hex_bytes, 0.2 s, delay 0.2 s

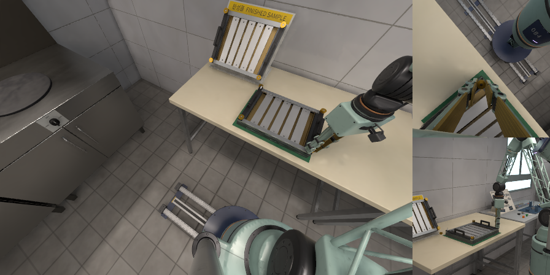R 468 555 281, 0 100 -1, -99 0 -16, 25. Base. Camera 634, 0 86 51, 100 0 0

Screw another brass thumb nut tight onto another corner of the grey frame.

80080080080180494DE8D800800800
